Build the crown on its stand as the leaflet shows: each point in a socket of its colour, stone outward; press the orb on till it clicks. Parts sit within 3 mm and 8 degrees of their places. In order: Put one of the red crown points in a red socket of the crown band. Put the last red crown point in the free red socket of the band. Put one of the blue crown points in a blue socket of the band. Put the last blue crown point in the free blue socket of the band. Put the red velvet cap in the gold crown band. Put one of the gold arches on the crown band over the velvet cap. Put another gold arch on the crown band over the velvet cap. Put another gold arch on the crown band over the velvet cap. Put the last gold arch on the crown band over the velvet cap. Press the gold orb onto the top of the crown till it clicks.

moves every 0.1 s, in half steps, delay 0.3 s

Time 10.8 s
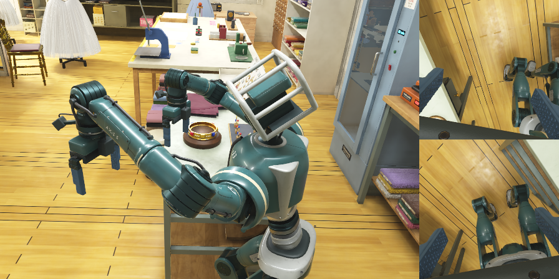C529 R474645516501600500545500589110e509622575 L434625426499600500546500589110e490602386

hold
hold
hold
L500498500
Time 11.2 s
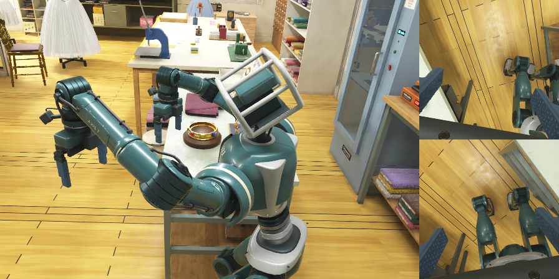C529 R469645520501600500547500588110e505622578 L427625430499600500548500588110e483602389

R498502501e499498503 L498494501e500492500
R500502500e499494505 L500484500e500484500
Re498490508 L500476500e500476500
Re498488508 L500472500e500470500
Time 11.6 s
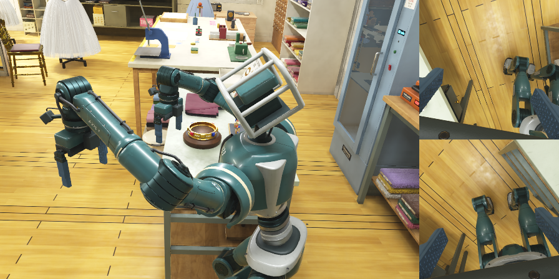C529 R470645520501600500547500588110e505622578 L428625430499600500548500588110e483601389

Re496484509 L500468500e500466500
Re497484511 L500462500e499462498
Re497482511 L500460500e499460498
Re499482510 L500460500e500460500
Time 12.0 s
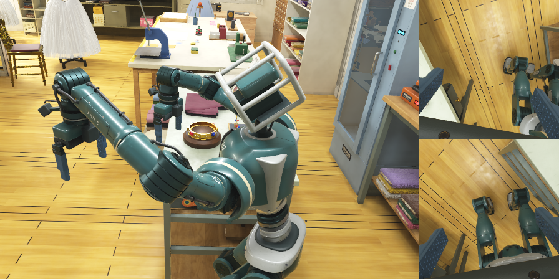C529 R470645520501600500547500588110e505619580 L428618430499600500548500588110e483595389

Re498482508 L500462500e500462500
Re498484508 L500464500e500464500
R500498500e499484505 L500468500e500468500
Re499488505 L500476500e500474500
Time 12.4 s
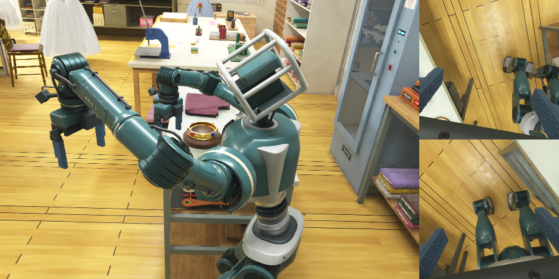C529 R470645520500600500547500588110e504616581 L428611430499600500548500588110e483588389

L500482500e500480500
L500488500
hold
hold
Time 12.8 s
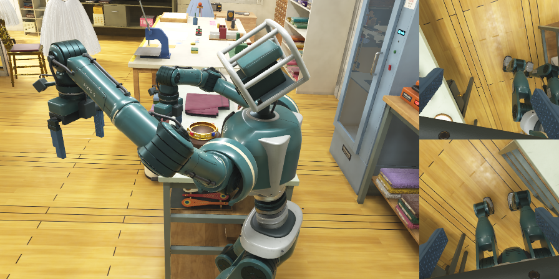C529 R470645520500600500547500588110e504613583 L428604430499600500548500588110e483580389

L500500500
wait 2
R508502509500494500460e513486513
R517506525500486500460e524482528
R529510541500478500460e540476544
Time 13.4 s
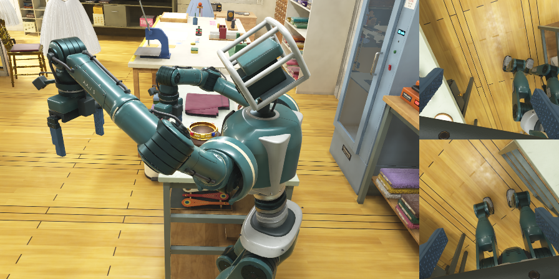C529 R470645520501600500547500588110e504613583 L428604430499600500548500588110e483580389

R540516555502470499460e554474556
R550520572502460499460e568486567
R559524583502452499460e575512574
R566526591502448499460e584530578
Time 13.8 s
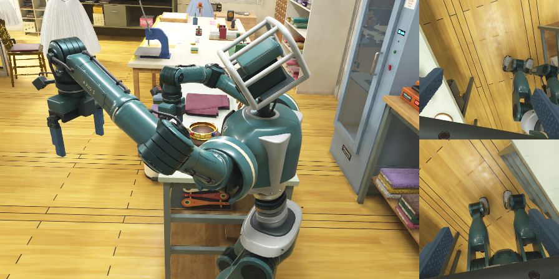C529 R474647526500600500536500593086e512608592 L428604430499600500548500588110e483580389

R568528594502448499467
R568528599503446501500
R569528601503444501500
R571528600503444498500
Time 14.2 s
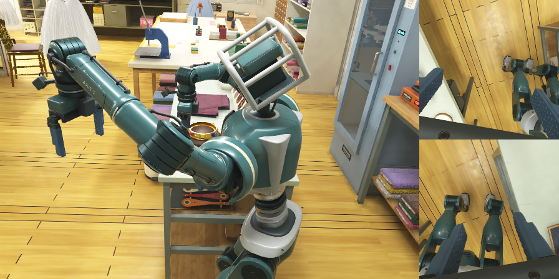C529 R487652544500600501501499600050e530613608 L428604430499600500548500588110e483580389

R571528600503446498500
R569528601504444500500
R568528599503444501500
R570528598502444499500
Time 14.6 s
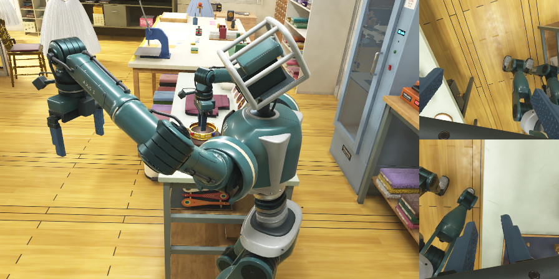C529 R503658565499600502461498592030e557622618 L428604430499600500548500588110e483580389

R570528598503444501500
R567528597503444501500
R566528595503446501500
R565530594502448499500
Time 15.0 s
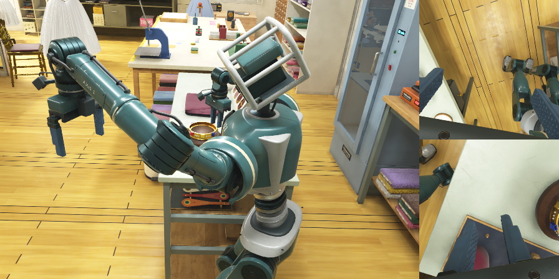C529 R518665586497600501427497568030e589628616 L428604430499600500548500588110e483580389

R562530589502448499500
R558534582503450501500e564498459
R555536577503454501500
R546538566501462502500
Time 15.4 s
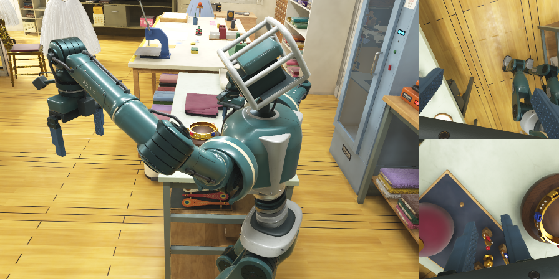C529 R530670604496600501408496540030e607627609 L428604430499600500548500588110e483580389

R535540551500472500500
R521538532502482499500
R507530512
R502516503501498502500
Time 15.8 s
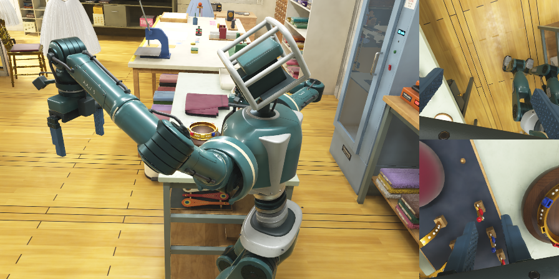C529 R543679622494600500400494506030e619626600 L428604430499600500548500588110e483580389

hold
R500500500500500500500
hold
R500502500
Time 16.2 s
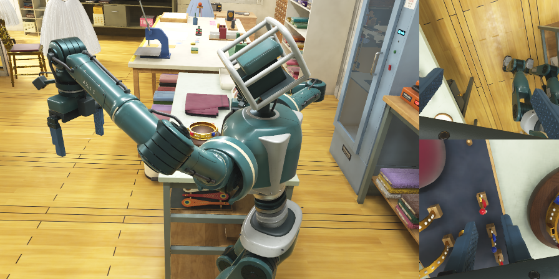C529 R545684625494600500400494500030e619626600 L428604430499600500548500588110e483580389

R502512499
R504526495500498500500
R504540495499496498500
R505548497
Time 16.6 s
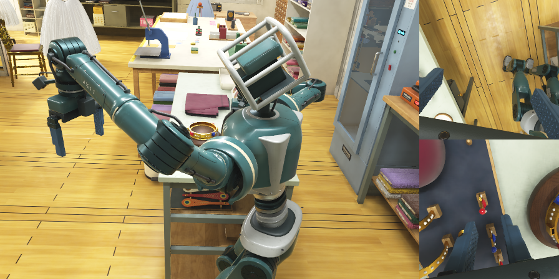C529 R545685625494600500400494500030e619626600 L428604430499600500548500588110e483580389

R503554498
R500552500
R499550498
R499548498
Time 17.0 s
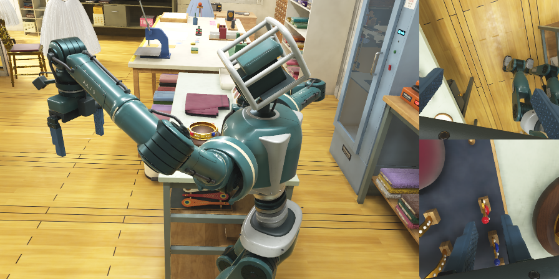C529 R546692624495600500400495498030e619625600 L428604430499600500548500588110e483580389

R500540500
R500530500
R500516500
R500504500e500508500
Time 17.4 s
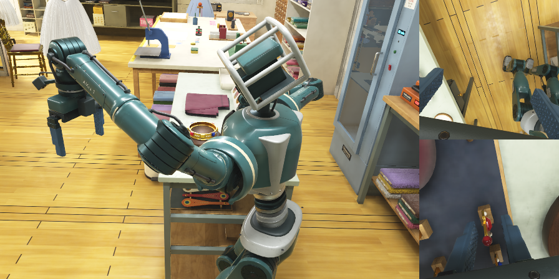C529 R546705624496600500400496498030e616625602 L428604430499600500548500588110e483580389

hold
hold
R500500500500500500470
hold
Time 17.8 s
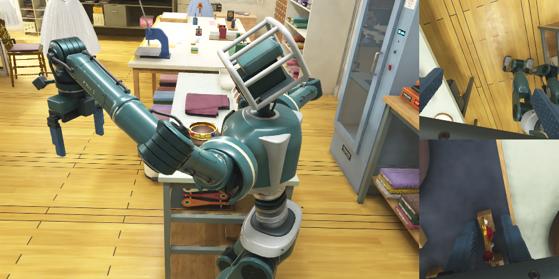C529 R546708624495600500400495498030e616626602 L428604430499600500548500588110e483580389

hold
hold
hold
hold
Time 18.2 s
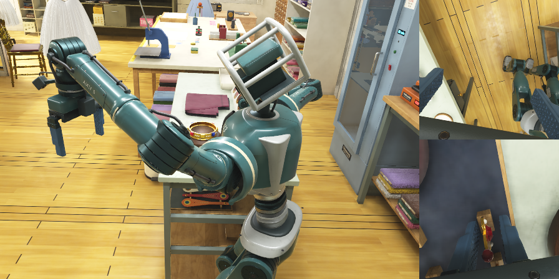C529 R546707624495600500400495498017e616626602 L428604430499600500548500588110e483580389

R500496500
R500484500
R498468501500498500500
R491454501500496500500
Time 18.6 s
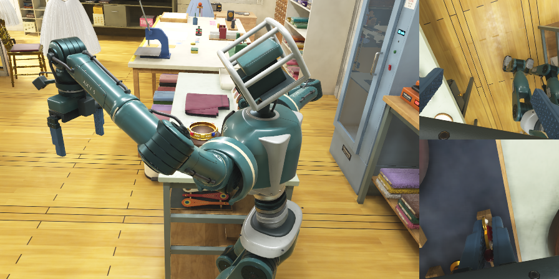C529 R546707624496600500400496498010e616626602 L428604430499600500548500588110e483580389

R478446502500492500500
R448444503500480500500
R418448507500468500500
R398454509500462500500
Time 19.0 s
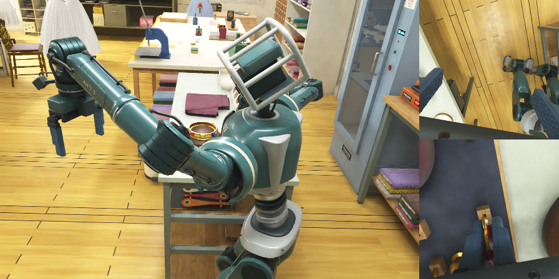C529 R545701624495600500400495497010e617626602 L428604430499600500548500588110e483580389

R390460510500458500500
R382462510501456502500e392512549
R380466509501454502500e386506540
R382474510501456502500e385504529
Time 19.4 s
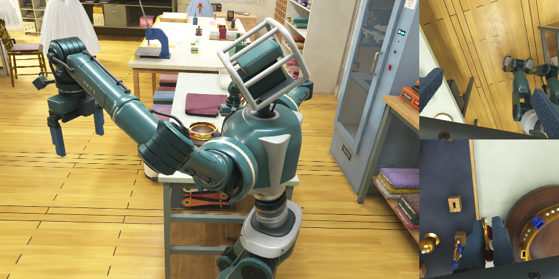C529 R527689626496600498404495472010e600630612 L428604430499600500548501588110e483580389

R387482509501458502500e390502519
R400494508501462502500e401498510
R422508507501470502500e422504502
R454520504501482502500
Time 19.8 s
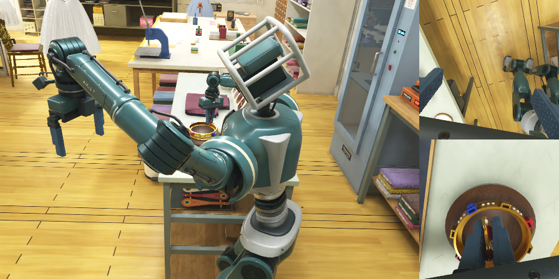C529 R502683628496600497418495442010e575631619 L428604430499600500548500588110e483580389

R480526502500492500500
R494518501
hold
hold
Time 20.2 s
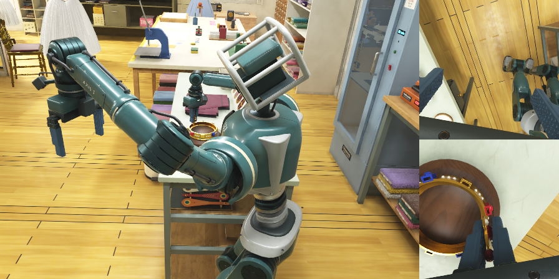C529 R487685629496600496431495428010e564632619 L428604430499600500548500588110e483580389

hold
R503512501499500503500
R502522499
R502524499498498501500
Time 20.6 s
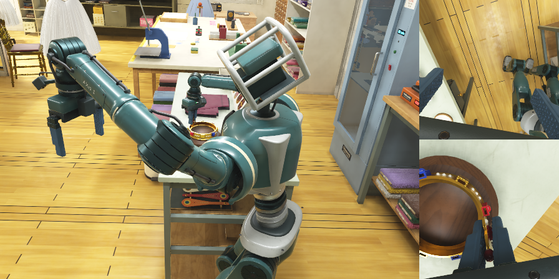C529 R487686629496600496431495428010e563632619 L428604430499600500548500588110e483580389

R500518500
R500512500
hold
hold
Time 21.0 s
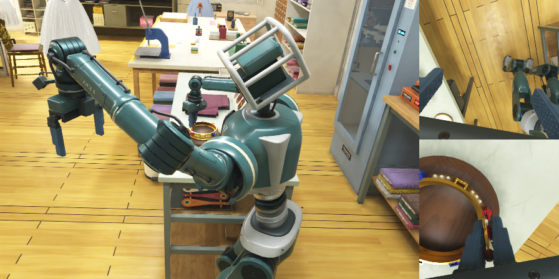C529 R487690629495600495432493427010e564633619 L428604430499600500548500588110e483580389

hold
R500502500
R500506500
R500510500
R500510500
R500510500
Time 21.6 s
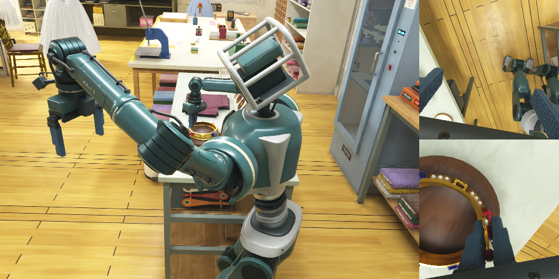C529 R487692629495600495432493427010e564634619 L428604430499600500548500588110e483580389

R500510500
R500510500
R500510500
R500510500
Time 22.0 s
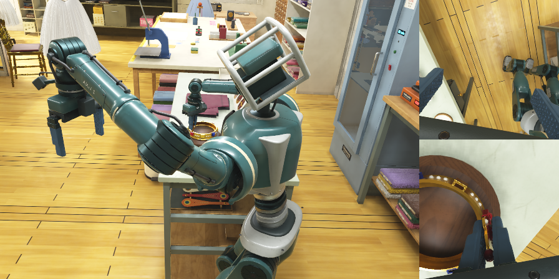C529 R487694629495600495432493427010e564635619 L428604430499600500548500588110e483580389

R500510500
R500508500
hold
hold
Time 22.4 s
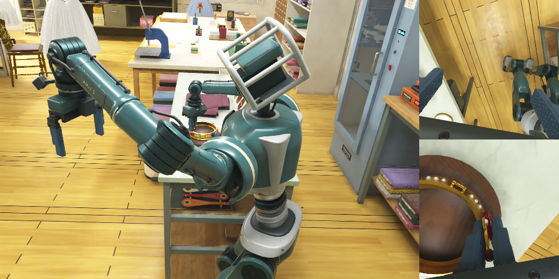C529 R487696629495600495432493427010e564635619 L428604430499600500548500588110e483580389

R500502500500500500521
hold
hold
hold
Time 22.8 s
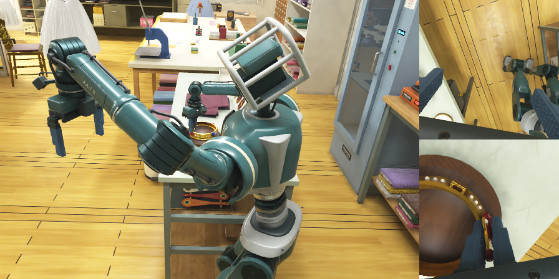C529 R487696629495600495432493427010e564636619 L428604430499600500548500588110e483580389

hold
hold
R500492500
R500476500
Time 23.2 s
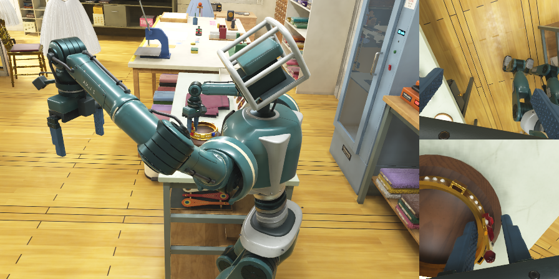C529 R487697629495600495432493427031e564636619 L428604430499600500548500588110e483580389

R500456500
R500440500
R501432502
R501430502e501472502
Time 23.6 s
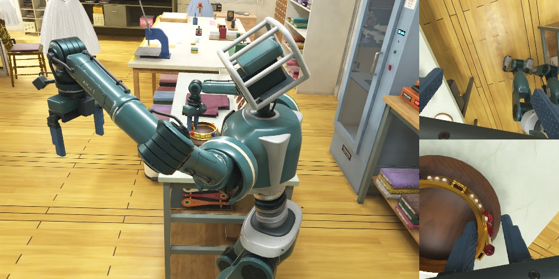C529 R487693629495600495432493427031e564635619 L428604430499600500548500588110e483580389

R518438510500508500500
R549454527500520500500
R577474543500530500500
R595492553500536500500
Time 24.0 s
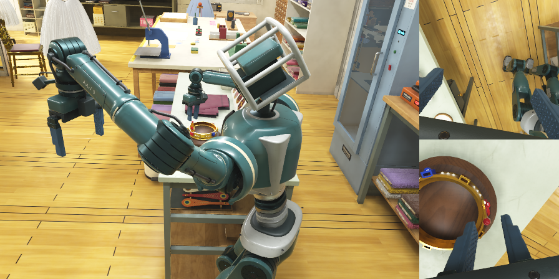C529 R487679629495600495432493427031e564631619 L428604430499600500548500588110e483580389

R602506558499540498500
R605514559499542498500
R606518560501542497500
R602522558502540499500
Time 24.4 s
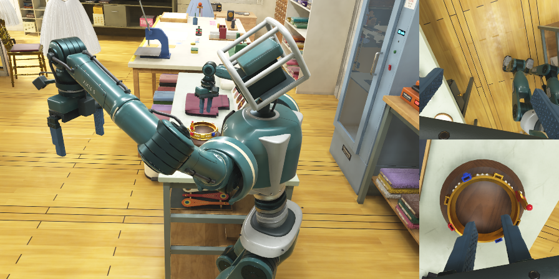C529 R507675640494600497415493448031e581629618 L428604430499600500548500588110e483580389

R598524555500538500500
R595528553500536500500
R584532547499532498500
R570538540499528498500
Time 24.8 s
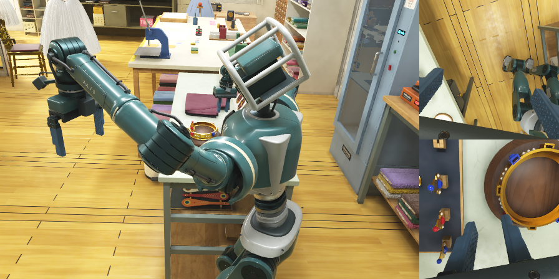C529 R530679653494600499403493476031e597629614 L428604430499600500548500588110e483580389

R548540525502520499500
R524536513502510499500
R508524505
R501512502
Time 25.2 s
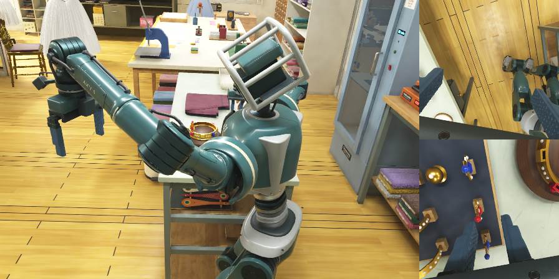C529 R545687661494600500400494497031e604629610 L428604430499600500548500588110e483580389

hold
hold
hold
R500512500
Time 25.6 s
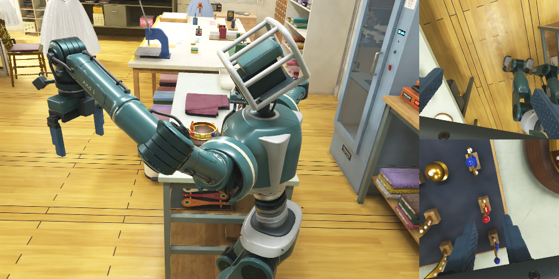C529 R546690662494600500400494498031e604629610 L428604430499600500548500588110e483580389

R500526500
R500540500
R500548500
R500550500
R500548500
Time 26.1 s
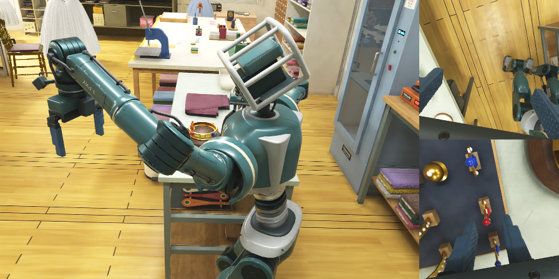C529 R546693662494600500400495498031e604629610 L428604430499600500548500588110e483580389

R500540500
R500530500
R500516500
hold
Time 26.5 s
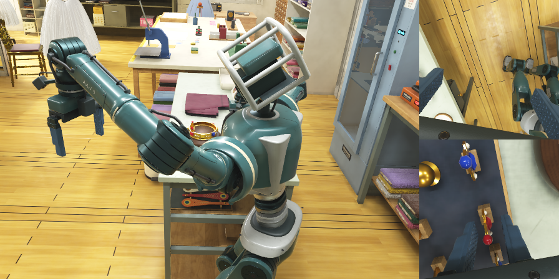C529 R546704662495600500400495498031e602630611 L428604430499600500548500588110e483580389

hold
hold
hold
hold
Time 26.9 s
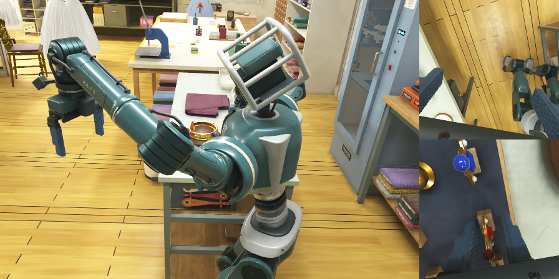C529 R546707662495600500400495498031e601630612 L428604430499600500548500588110e483580389

R498498501
hold
hold
hold
R500500500500500500469
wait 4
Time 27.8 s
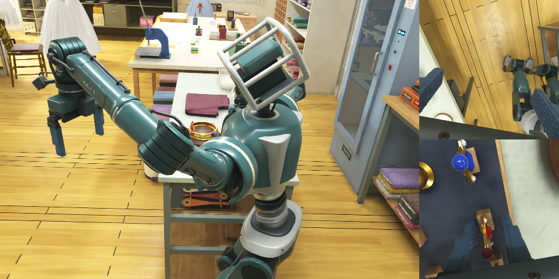C529 R546707662495600500400495498025e601630612 L428604430499600500548500588110e483580389

hold
R500492500
R500478500
R497462499502504499500
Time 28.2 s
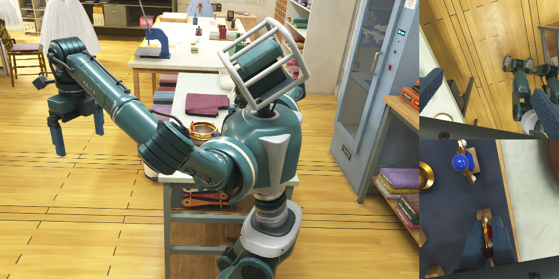C529 R546707662495600500400495498009e601630612 L428604430499600500548500588110e483580389

R495452499502512499500
R485450498500530500500
R475456497498554501500
R465462495497570499500
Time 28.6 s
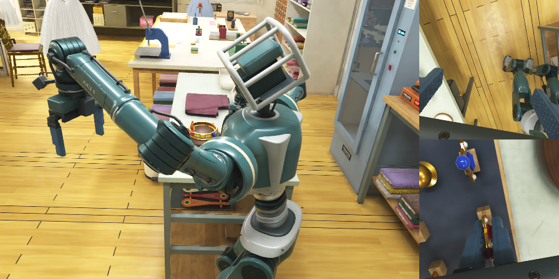C529 R546703662495600501400495499009e602630611 L428604430499600500548500588110e483580389

R462470495499576498500
R464476494500578500500
R464480494500578500500
R463482496500576500500
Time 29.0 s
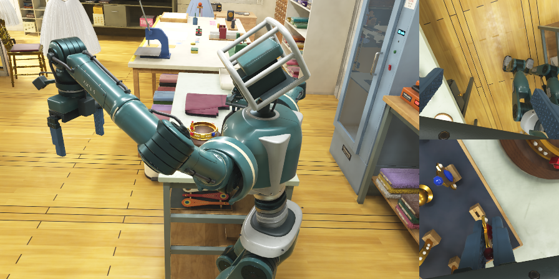C529 R540692661496600502409495540009e600630612 L428604430499600500548500588110e483580389

R462484495500576500500e469496511 Le500498500
R462484495500578500500
R464484494501578502500
R464490494498578501500
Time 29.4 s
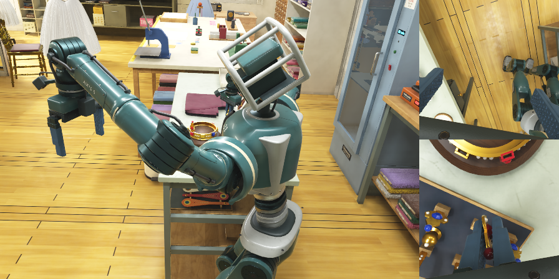C529 R533689660498600504439495579009e596631614 L428604430499600500548500588110e483580389

R464490494498578501500
R464492494500578500500
R464494494500578500500
R464502494500576500500
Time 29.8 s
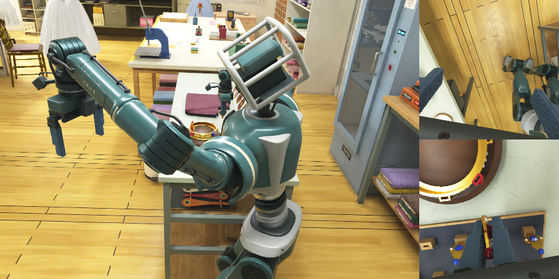C529 R524685658500600505500495600009e587630617 L428604430499600500548501588110e483580389

R466512494500570500500
R475520497501552502500
R486524497501528502500e488502503
R496522498500512500500e496500500
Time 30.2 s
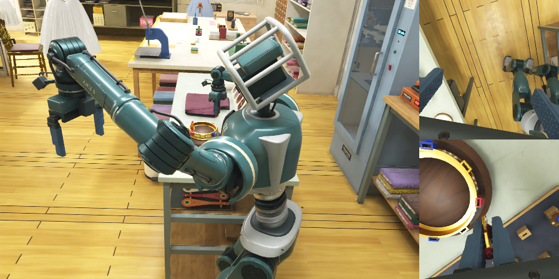C529 R516685657504600504553495585009e579631618 L428604430499600500548500588110e483580389

Re500496500
hold
hold
R500500500
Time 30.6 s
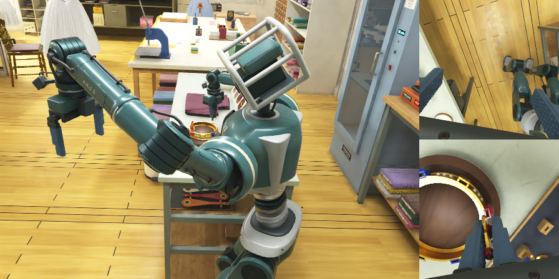C529 R513689657504600504569495573009e577631619 L428604430499600500548500588110e483580389

R500504500
R501508502
R503510501
R503510501499500498500
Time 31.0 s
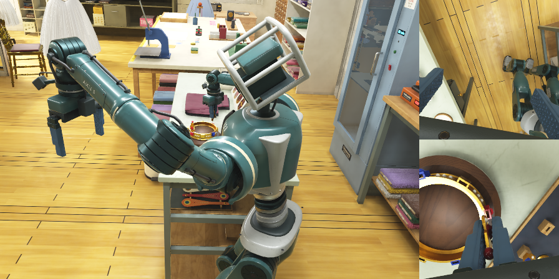C529 R513689657504600504568495573009e577631619 L428604430499600500548500588110e483580389

R503508501
R500508500
R500510500
R500510500
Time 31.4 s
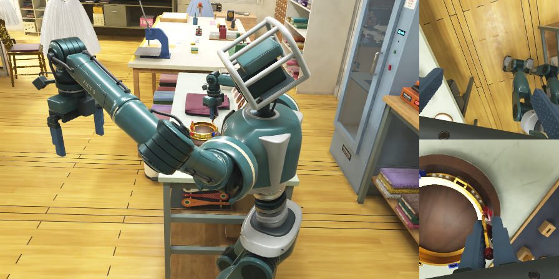C529 R514691657505600503568494573009e577632619 L428604430499600500548500588110e483580389

R500510500
R500510500
R500510500
R500510500
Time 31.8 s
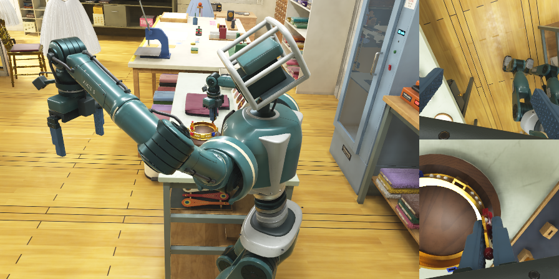C529 R514694657505600503568494573009e577632619 L428604430499600500548500588110e483580389

R500510500
R500510500
R500508500
hold
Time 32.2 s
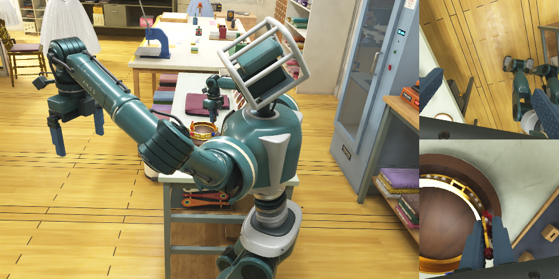C529 R514696657505600503568494573009e577633619 L428604430499600500548500588110e483580389

hold
R500502500
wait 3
R500500500
hold
